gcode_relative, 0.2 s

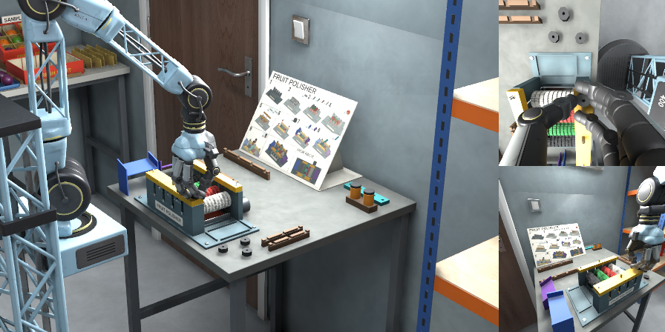R 401 -108 142, 0 1 -100, -100 9 0, 21, tips 0 -19 175, 30 -3 173, 0 25 178, -30 -3 173. Base. Camera -761 -1801 1104, 57 72 -40, 78 -62 0

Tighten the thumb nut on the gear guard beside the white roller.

G91 G1 X1.0 Y0.4 Z0.2 A-0.1 B-0.2 C2.6 S5.9
